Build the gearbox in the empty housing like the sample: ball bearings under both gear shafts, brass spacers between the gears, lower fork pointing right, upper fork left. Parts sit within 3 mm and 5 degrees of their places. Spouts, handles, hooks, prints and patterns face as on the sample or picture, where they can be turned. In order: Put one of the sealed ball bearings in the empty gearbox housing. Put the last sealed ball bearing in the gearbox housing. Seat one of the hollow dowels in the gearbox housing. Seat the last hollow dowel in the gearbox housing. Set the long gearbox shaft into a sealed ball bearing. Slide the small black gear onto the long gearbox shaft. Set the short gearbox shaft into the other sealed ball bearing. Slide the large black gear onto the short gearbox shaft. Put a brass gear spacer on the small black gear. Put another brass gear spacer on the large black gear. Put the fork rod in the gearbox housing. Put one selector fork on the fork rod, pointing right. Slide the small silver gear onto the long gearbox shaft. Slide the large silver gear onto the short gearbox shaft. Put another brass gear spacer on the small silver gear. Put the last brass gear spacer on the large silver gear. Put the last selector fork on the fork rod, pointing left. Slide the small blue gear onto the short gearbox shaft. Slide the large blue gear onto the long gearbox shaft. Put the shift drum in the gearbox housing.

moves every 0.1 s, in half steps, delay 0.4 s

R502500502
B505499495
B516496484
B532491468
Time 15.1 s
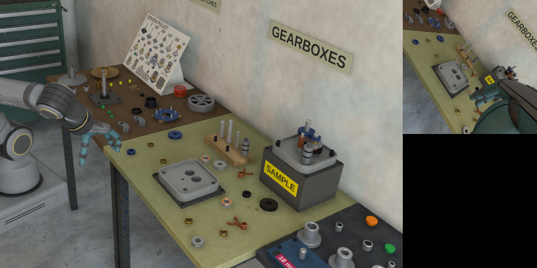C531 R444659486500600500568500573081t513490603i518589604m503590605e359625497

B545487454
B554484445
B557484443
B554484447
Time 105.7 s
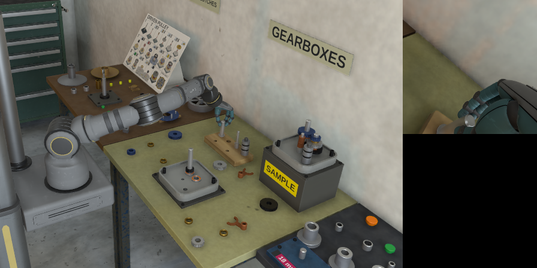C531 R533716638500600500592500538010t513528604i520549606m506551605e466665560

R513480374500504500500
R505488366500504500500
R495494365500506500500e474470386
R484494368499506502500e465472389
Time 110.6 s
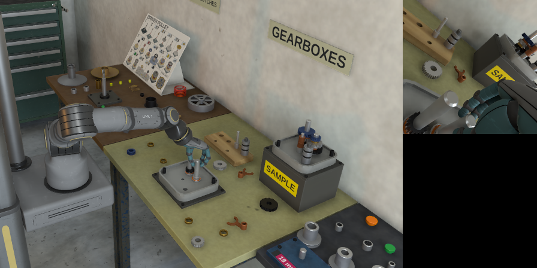C531 R508713561503600501598497522015t513525605i521552606m505554606e430644499

Rm500501500
hold
hold
R500492500
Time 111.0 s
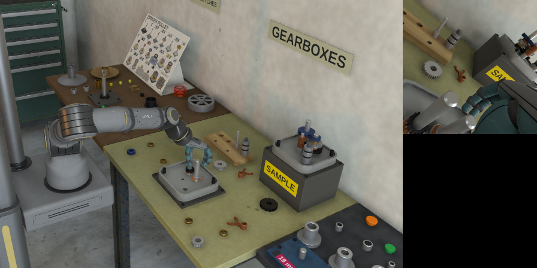C531 R508713561503600501598497522035t513515605i520563606m505563605e430644499

R500478500499500502500
R502466501499500504500
R504460501
R511466503497500503500
R524478505
R533490508
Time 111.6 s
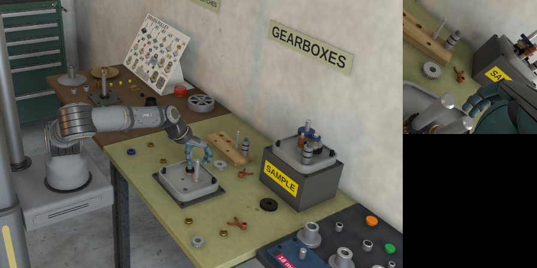C531 R508711561502600501598498522036t513515605i520564606m505564605e429644499

R536500507e529512507
R525502506
R514504502
R506506502
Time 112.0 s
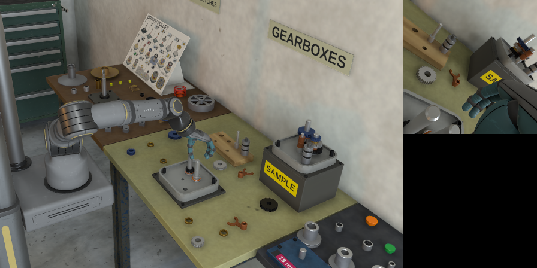C531 R510706562500600499598500521036t513515605i520564606m505564605e430643500

R502510501
R500516500
R500518500
R500518500
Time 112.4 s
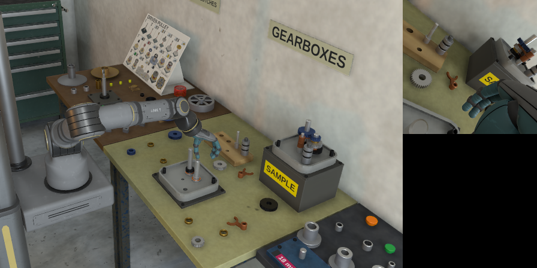C531 R515706563500600500598500522036t513515605i520564606m505564605e434645501

R502522501t500500499
R502524501
R500526500
R500524500t500501500
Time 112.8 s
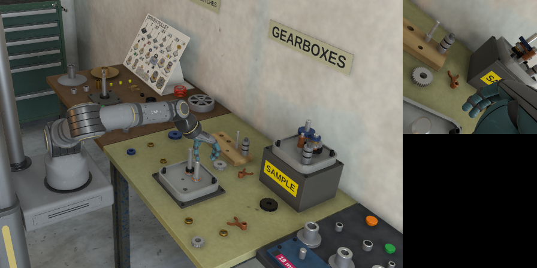C531 R515708563500600500598500521036t513515605i520564606m505564605e434645501

R500524500500500500500
R502518501
R502508499
R502502499t501500502
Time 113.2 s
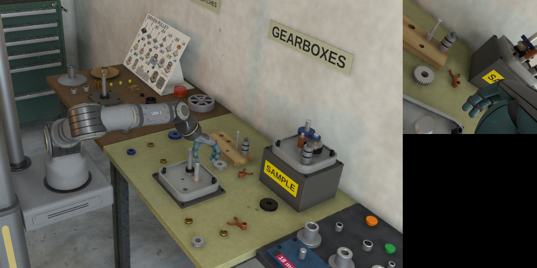C531 R514710563500600500598500522037t512515603i520564606m505564605e435645501

hold
hold
hold
hold
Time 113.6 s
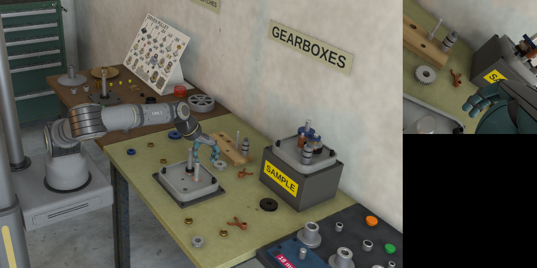C531 R514710563499600500598501522036t512515603i520564606m505564605e435645501

R504492499t501495500i500505499m500505500
R512480495t501488500i500510499m500510500
R533476487t501481499i500515499m500515500
R556482475500502500500t500487499i500512500
R582504464500504500500t499494499e543534503
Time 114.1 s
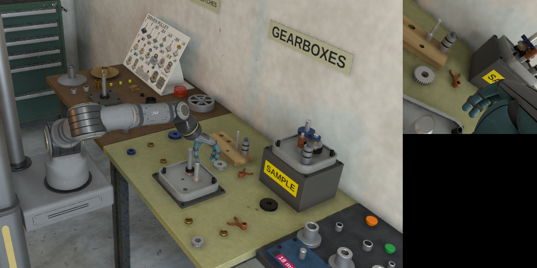C531 R514709563500600500598500522036t513515605i520564606m505564605e435645501

R599522457500506500500t499499500e555546504
R608538453501506498500
R611544452501508498500
R613544451501510498500
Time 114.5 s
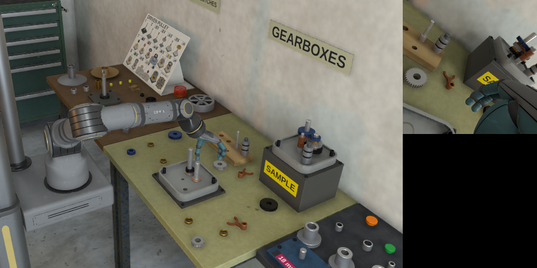C531 R519706561500600500598500521065t514500605i520577605m505577605e436645502

R613544451498512499500
R613542453499512498500e566568543
R610542454499514498500e565572553
R599542457501514498500
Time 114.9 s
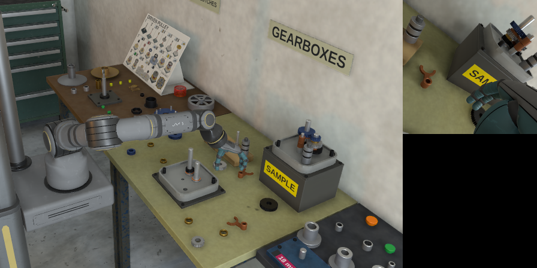C531 R537711553500600500598500518068t513499604i520580605m505579605e446654503

R582542464501512498500
R556540475499510498500
R534536485
R515524492
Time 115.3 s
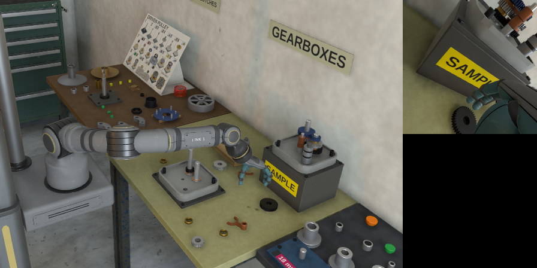C531 R557719544499600500599501511068t513499605i520580605m505580605e458666510

hold
R502502501500500500500
hold
hold
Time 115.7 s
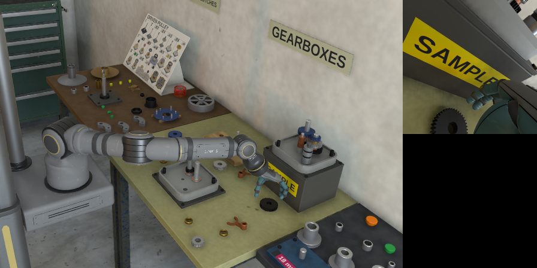C531 R568726539500600500600500505068t513499605i520580605m505580605e465675520

hold
R500510500
R500524500
R499532502
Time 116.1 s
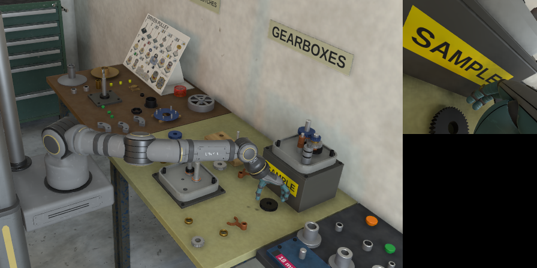C531 R569727539500600500600500504068t513499605i520580605m505580605e466676521

R499528502
R499520502
R500514500
R500508500
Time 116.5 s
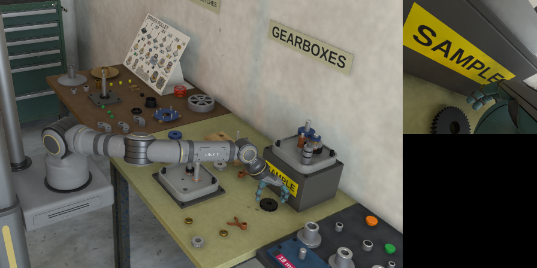C531 R569729539500600500600500504068t513499605i520580605m505580605e466676521

hold
hold
hold
hold
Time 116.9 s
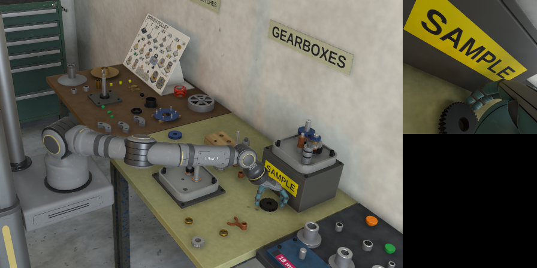C531 R569733539500600500600500504068t513499605i520580605m505580605e466678521

Rt500505500i500494500m500495500
hold
Ri500495500m500495500
Rt500504500i500495500m500495500
Rt500505500i500494500m500495500
Rm500495500
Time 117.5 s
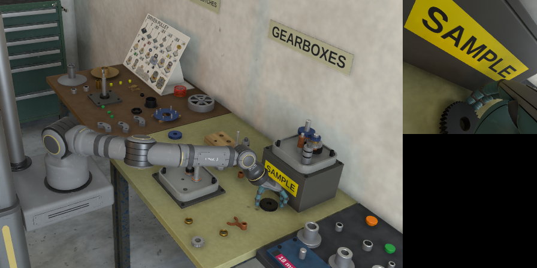C531 R569734539500600500600500504064t513501605i520577605m505578605e466678521

Rt500501500i500495500m500495500
Rt500499500i500500501m500495500
Rt500502500i500499500m500500501
Rt500508500i500498500m500499500
Rt500513500i500496500m500498500
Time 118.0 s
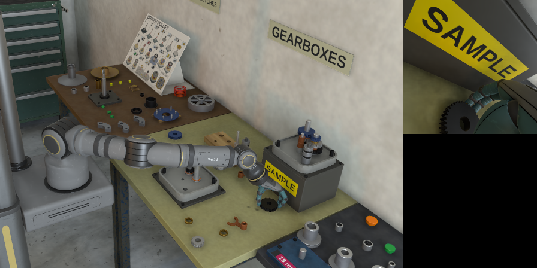C531 R569734539500600500600500504053t513506605i520570605m505571605e466678521

Rt500511500
R499494502t501511499i499495499m500496499
R498482501i499494499
R488464505m500495499
R474446509e482466470
R452434519500498500500e468448453
R431432527500494500500
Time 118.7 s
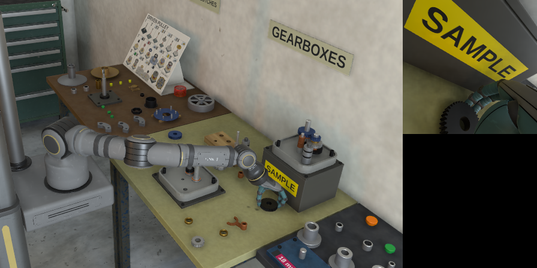C531 R569734539500600500600500504050t513507605i520570606m505570605e466678521

R412434536500492500500
R401440539500490500500
R396444540500488500500
R394444539499484502500e435442459
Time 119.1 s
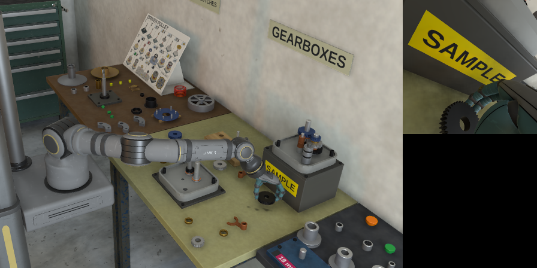C531 R565726540500600500600500504050t513507604i520570605m505570605e463673516

R396444540501480502500
R396444542501478502500
R398444540501476502500
R400444541499476502500
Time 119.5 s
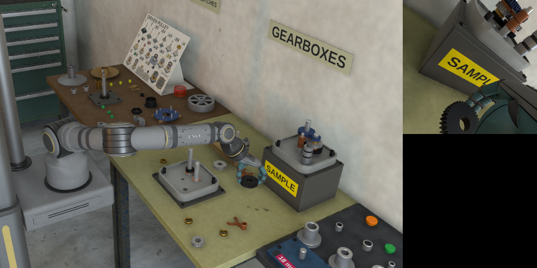C531 R549715547501600500600499510050t513507604i520570605m505570605e453659507

R407450537499476502500e444480477
R417458533500476500500e453492477
R436476527502480501500
R457494518502486501500
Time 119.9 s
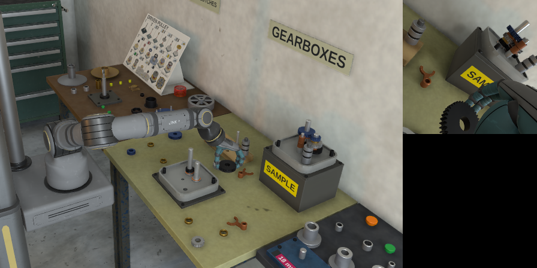C531 R530706554501600500598499522050t513507604i520570605m505570605e441650501

R476506511501492502500
R490508505
hold
hold
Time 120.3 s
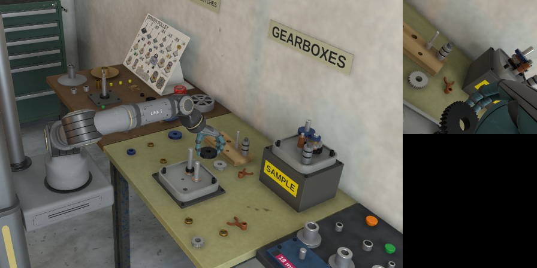C531 R515699559501600499594499535050t513507604i520570605m505570605e432647497

Rt499510500
hold
R493500502498498499500
R480502504496498499500
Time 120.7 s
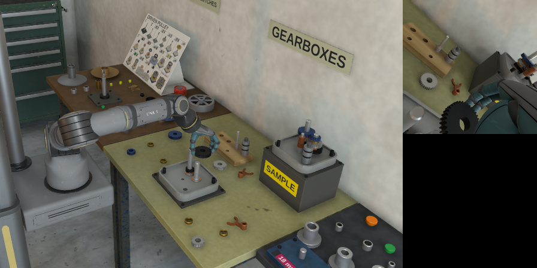C531 R512700561500600500592500539050t513507604i520570605m505570605e430648496

R475506507
R482512505
R493520502
R500530500500500500500t502510499
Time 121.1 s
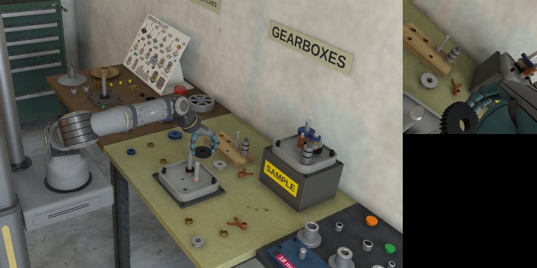C531 R512700561500600500592500539050t512507605i520569605m505570605e430648496

R500534500
R500532500
R500524500
R502518501
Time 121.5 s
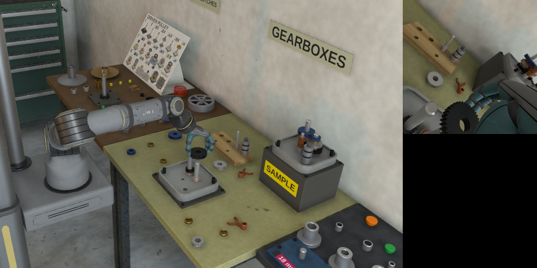C531 R509702561501600498592500539050t512507605i520569605m505570605e428647496

R502514501
R502516501e505506497
R499524502e507508498
R499534502e509508498
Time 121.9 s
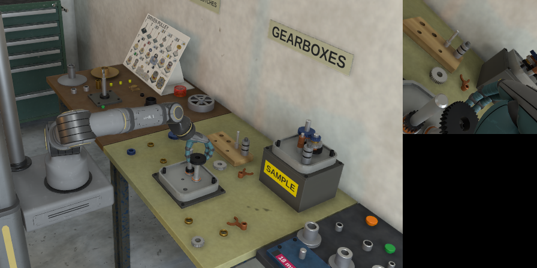C531 R508708561501600499592500539050t513507604i520569605m505570605e429647496

R499544502e512506502
R500548500e514506502
R500548500e514508502
R500542500t499510500
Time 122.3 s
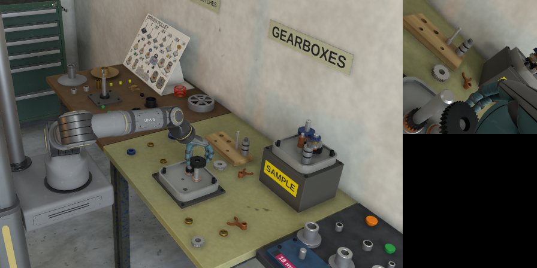C531 R509711561501600498592500539050t513507604i520569605m505570605e430648496

R500532500
R499522502
R499514502
hold
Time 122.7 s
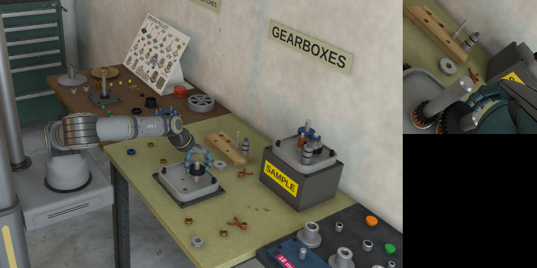C531 R509720561501600498592500540050t513507604i520569605m505570605e432649496

hold
hold
R502500501t501505500i500497500m500498500
Rt501500500i500499500m500499500
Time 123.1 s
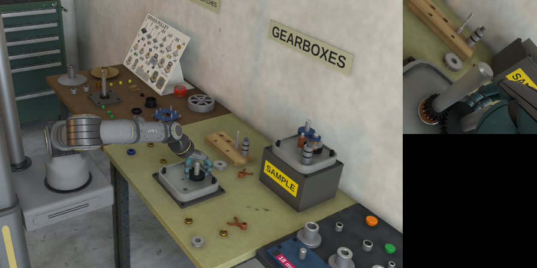C531 R508725561501600499592500540050t512507605i520569605m505570605e434650497

Rt500499500i500501500m500501500
R500500500t500499500i500502500m500502500
Rt500498500i500503500m500503500
Rt500497500i500503500m500503500
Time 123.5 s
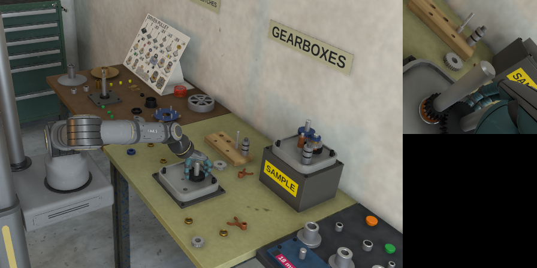C531 R508725561501600498592500540051t512506605i520570605m505570605e434650497

Rt500496500i500506500m500505500
Rt500498500
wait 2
R502492501
R502478501
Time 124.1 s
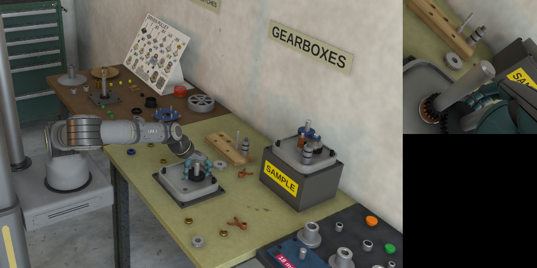C531 R508725561501600498592500540061t512502605i520575605m505575605e434650497

R499458504
R497438510502496501500
R489434528508490502500e488500492
R479446550513482506500e502516488
R466474571519476512500e517532486
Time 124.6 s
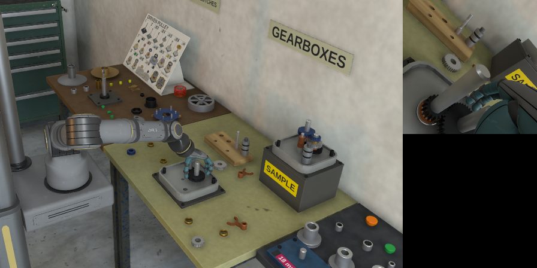C531 R509723561501600498592500540063t512502605i520577605m505577605e434650497

R454502582523470515500e528542490
R445526586524466518500e535552490
R437538583524466518500e538558491
R431544577523466520500
